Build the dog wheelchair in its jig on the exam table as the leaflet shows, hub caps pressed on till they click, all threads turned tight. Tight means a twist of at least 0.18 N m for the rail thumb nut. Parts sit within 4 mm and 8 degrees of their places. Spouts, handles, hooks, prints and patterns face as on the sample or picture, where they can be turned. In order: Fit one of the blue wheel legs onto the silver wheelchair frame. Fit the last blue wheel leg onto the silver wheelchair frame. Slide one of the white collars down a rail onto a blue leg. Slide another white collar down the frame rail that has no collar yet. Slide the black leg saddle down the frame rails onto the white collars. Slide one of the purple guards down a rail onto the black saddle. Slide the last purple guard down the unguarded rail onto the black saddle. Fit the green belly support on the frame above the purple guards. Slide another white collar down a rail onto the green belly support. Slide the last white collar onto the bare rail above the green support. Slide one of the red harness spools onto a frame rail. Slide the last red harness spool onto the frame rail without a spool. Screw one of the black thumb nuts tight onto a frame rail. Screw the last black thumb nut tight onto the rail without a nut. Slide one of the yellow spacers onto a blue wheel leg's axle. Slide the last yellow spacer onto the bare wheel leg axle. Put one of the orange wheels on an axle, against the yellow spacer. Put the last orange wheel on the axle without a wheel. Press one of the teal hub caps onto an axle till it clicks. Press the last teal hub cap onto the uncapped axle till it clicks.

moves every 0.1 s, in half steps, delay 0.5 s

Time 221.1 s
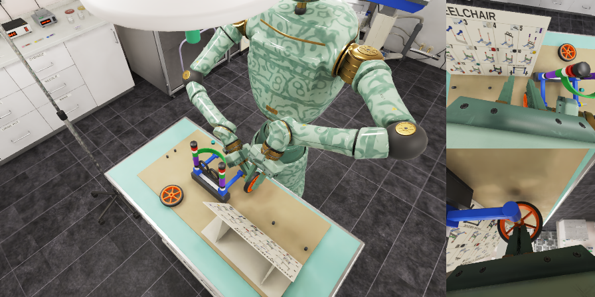C552 R527720387548561437566521572003e466671483 L521690362458585468440501580027e606620350

R486500514
R483498517
R486498514
R493500508
hold
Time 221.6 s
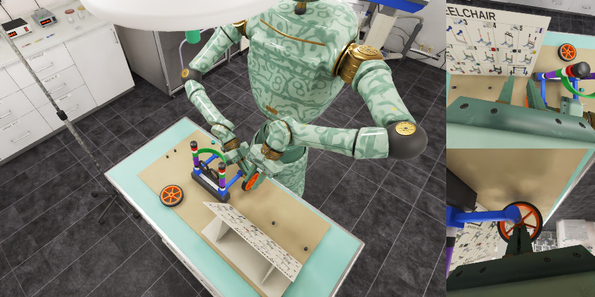C552 R525720389549561437566521572003e464670485 L521690362458585468440501580027e606620350

hold
hold
R500498500500500500510
hold
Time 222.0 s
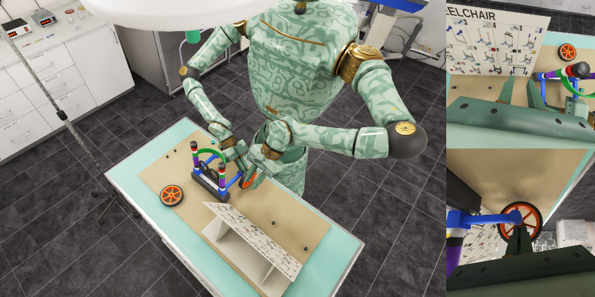C552 R522720392549561437566521572003e462669488 L521690362458585468440501580027e606620350

hold
hold
hold
hold
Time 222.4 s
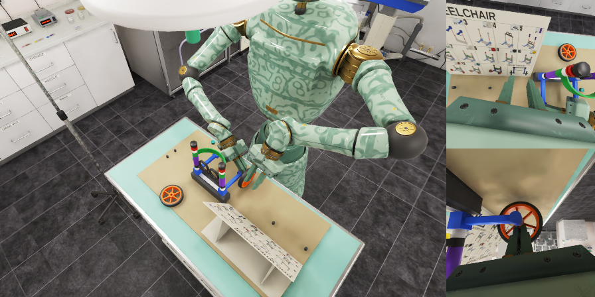C552 R522721392549561437566521572004e462669488 L521690362458585468440501580027e606620350

R484488520500498500500
R467478537499496504500
R461478543497490514500
R464484540495482526518e465458521
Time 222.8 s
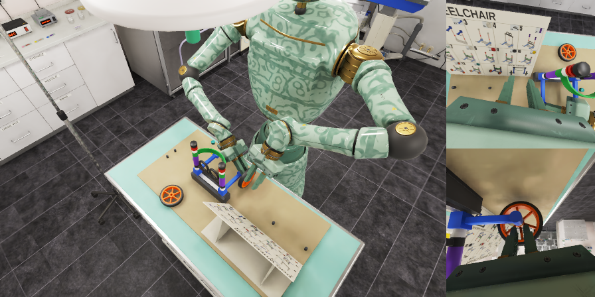C552 R522720392549561437566521572013e462669488 L521690362458585468440501580027e606620350

R468486535493476530500
R467488531493476531500
R465490532493476531500
R462492533495478532500
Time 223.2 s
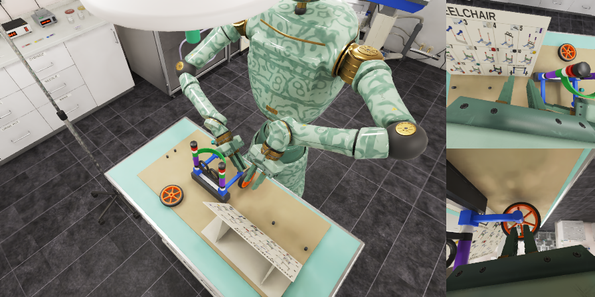C552 R517718397548562438564523573013e458666492 L521690362458585468440501580027e606620350

R461494530495478532500
R460496528493476531500
R457496525493476530500
R455498524493478531500
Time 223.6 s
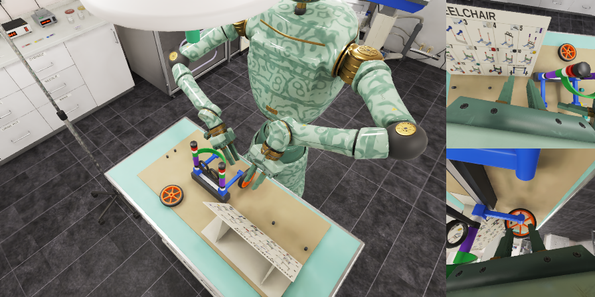C552 R510715404544569442545539581031e452658496 L521690362458585468440501580027e606620350

R452500521493478531500
R451500518495478532500
R448502513495478530500
R448504508493478530500
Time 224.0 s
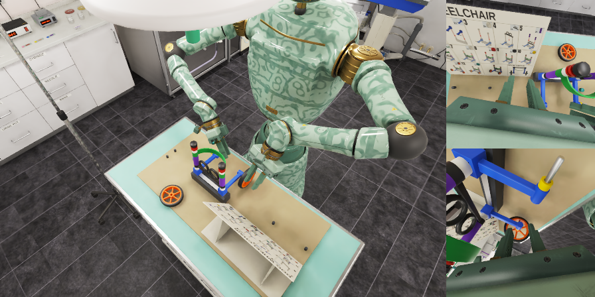C552 R501714411537575446520551584031e448651500 L521690362458585468440501580027e606620350

R445504503493476531500
R445504499493478531500
R443506494493478531500
R442508489493478531500
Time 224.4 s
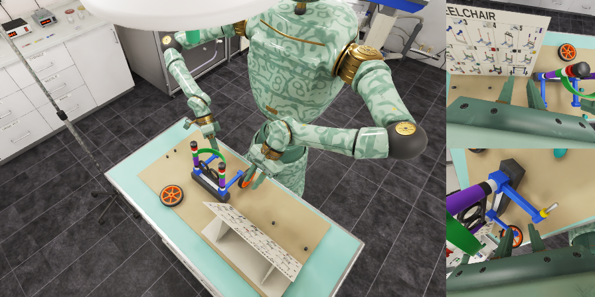C552 R490714415528580448493556582031e445645504 L521690362458585468440501580027e606620350

R444510484493478531500
R444510477493478531500
R444510473493478531500
R445510469493478531500
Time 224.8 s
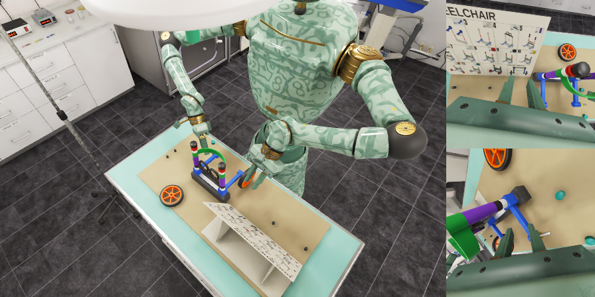C552 R479715415519583447467556576031e444642506 L521690362458585468440501580027e606620350

R447510463492478533500
R449508458492478533500
R455508454493478531500
R459508449493478531500
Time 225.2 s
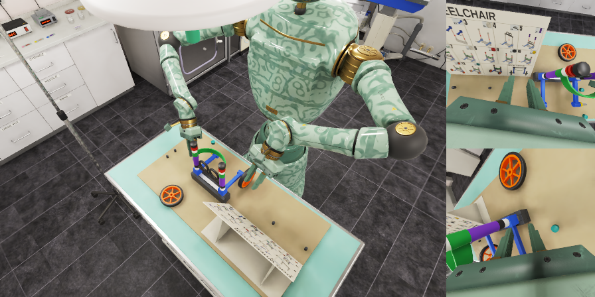C552 R466717411509583445442549565031e444640505 L521690362458585468440501580027e606620350

R463508446493478531500
R468506441493478531500
R474504437491478531500
R481504435491480531500
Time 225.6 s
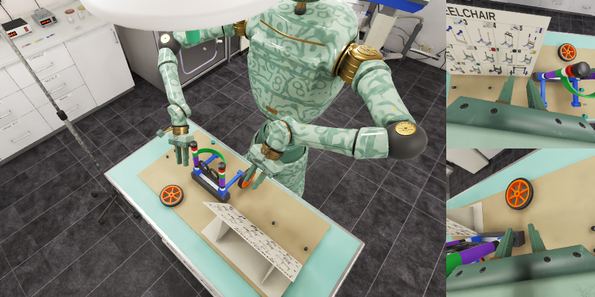C552 R455720403499581442422536551031e445641499 L521690362458585468440501580027e606620350

R488504440491482529500
R493506449494484523500
R497520463496488518500
R498532476498494512500
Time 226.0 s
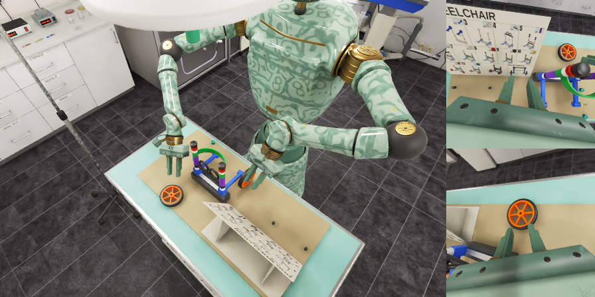C552 R447722391492577437408519535031e447642489 L521690362458585468440501580027e606620350

R500526487
R501512496
hold
hold
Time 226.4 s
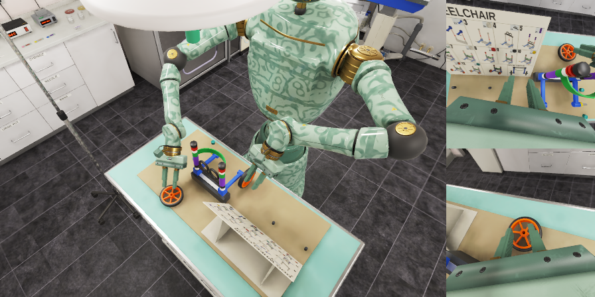C552 R445723379486572432402502522031e452645479 L521690362458585468440501580027e606620350

R499500502
R499500502500498500500
hold
hold
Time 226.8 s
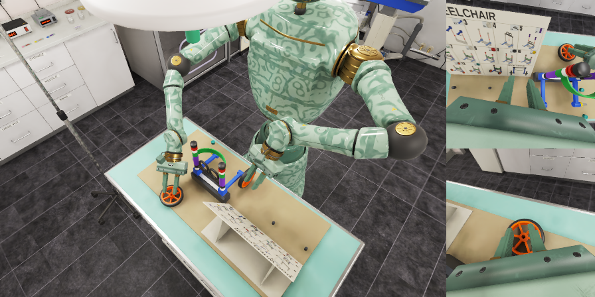C552 R445728376485571431402499520031e456649475 L521690362458585468440501580027e606620350

R502512501
R500524500
R500530500
R502526501
R501514503
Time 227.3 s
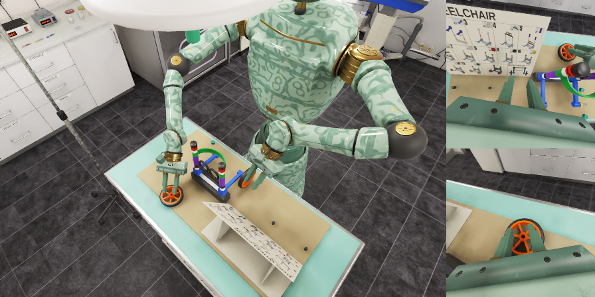C552 R445728376486571431402499519031e456649475 L521690362458585468440501580027e606620350

R499506502
R500502500
hold
hold
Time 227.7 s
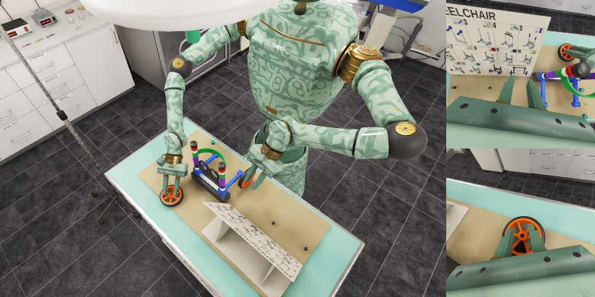C552 R445732376486571431402499519031e458651473 L521690362458585468440501580027e606620350

R500498500500500500469
hold
hold
hold
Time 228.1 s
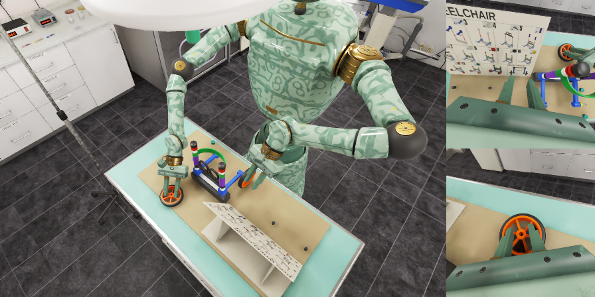C552 R444734376486571431402499519031e459653472 L521690362458585468440501580027e606620350

hold
hold
R499478502
R501458503499502497500
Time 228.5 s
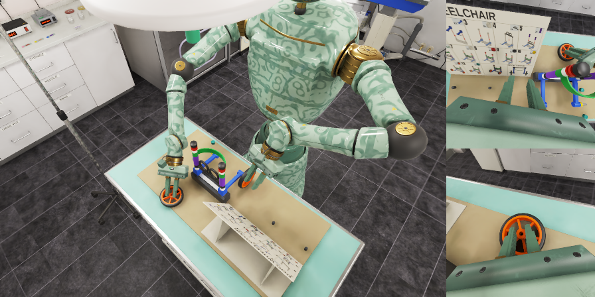C552 R445734376486571431402499519019e459653472 L521690362458585468440501580027e606620350

R500454504495506492500
R498466510488508485500
R500478517485512477500
R500484523484514473500
R502486530485516471500
R502488535483516470500
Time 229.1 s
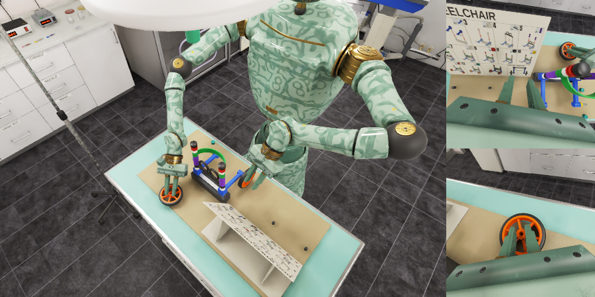C552 R445730376486571431402499520019e457650474 L521690362458585468440501580027e606620350

R504490540484514468500
R507492543484514468500
R511492545486514469500
R512492547486514469500
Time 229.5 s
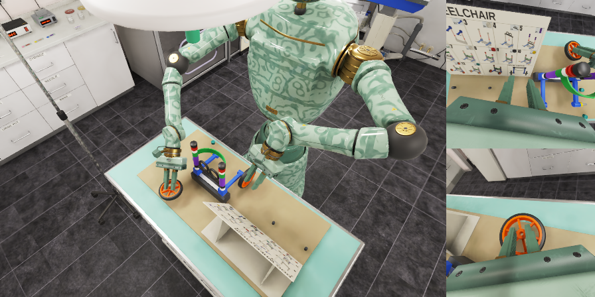C552 R445725380490566426405516528019e453651483 L521690362458585468440501580027e606620350

R515490550486514469500
R519490554487514467500
R521488553487512467500
R523488553488512468500
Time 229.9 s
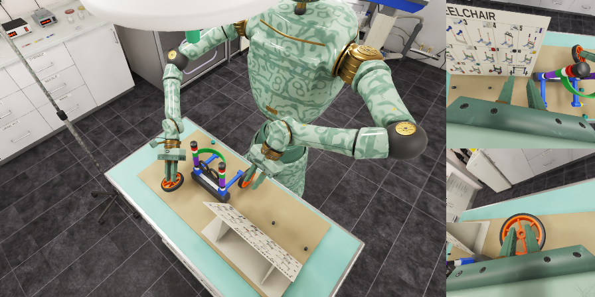C552 R446723388495559419415540535019e451656496 L521690362458585468440501580027e606620350

R529488553489512466500
R534488553489512466500
R534486551487512467500
R536488552488510468500
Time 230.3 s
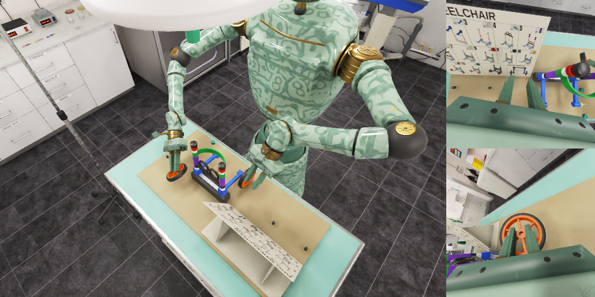C552 R449721398499551414432562538019e452662511 L521690362458585468440501580027e606620350

R537492550489510466500
R538494546490510464500
R538500546490510464500
R536504545489510466500
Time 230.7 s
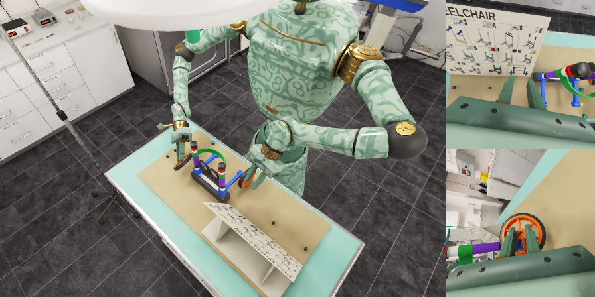C552 R455719409502544410453580538019e456665525 L521690362458585468440501580027e606620350

R533514542491510467500
R533520538491510467500
R527526531492508469500e510502512
R521528525493506474500
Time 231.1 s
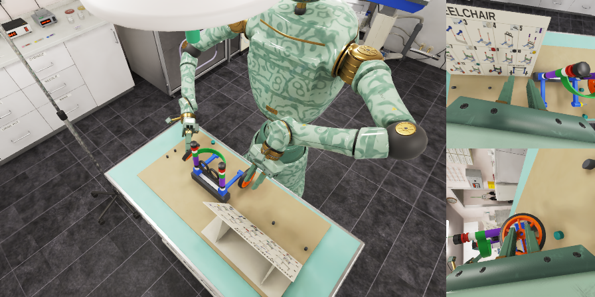C552 R463717420505536407478591534019e462668538 L521690362458585468440501580027e606620350

R519524513494504481500
R521518501497502486500
R517510495498502493500
R510502495
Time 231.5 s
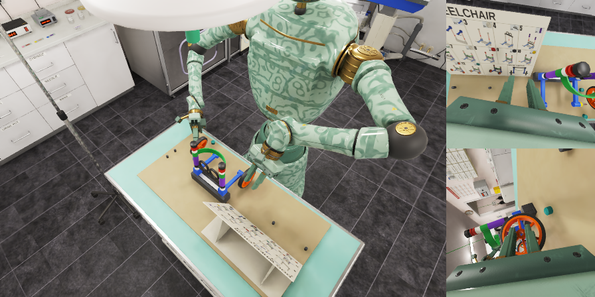C552 R470719429505528404504596528019e468670546 L521690362458585468440501580027e606620350

hold
hold
R500500500
hold
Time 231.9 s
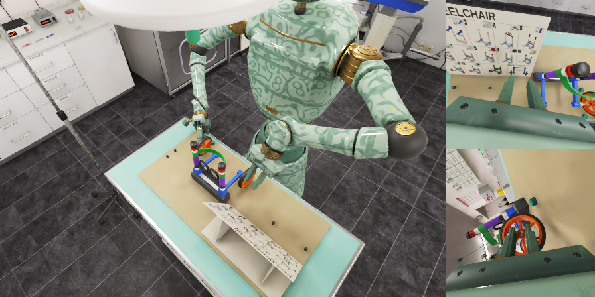C552 R475724432506523403520595524019e470671545 L521690362458585468440501580027e606620350

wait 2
R508498495
R515498488501500498500
R516498487
R515498488
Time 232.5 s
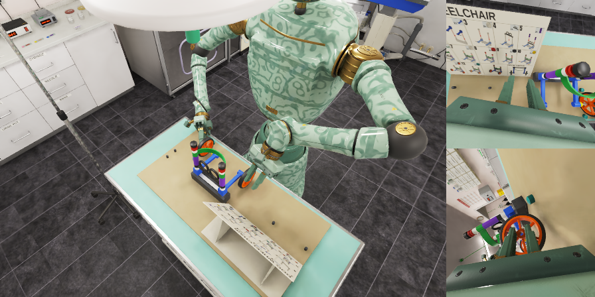C552 R476725431506523403521595523019e471673545 L521690362458585468440501580027e606620350

R509498493
hold
hold
hold
R507500494
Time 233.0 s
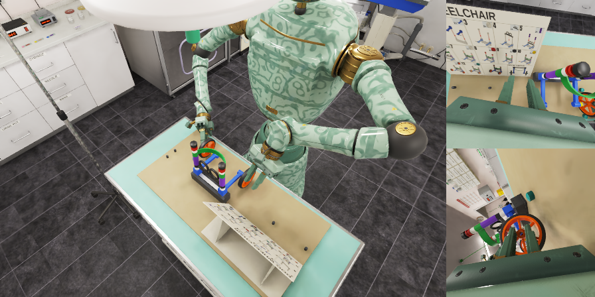C552 R478725429506523403521595524019e472675545 L521690362458585468440501580027e606620350

R516500487
R518498485
R515498488
R509498493
hold
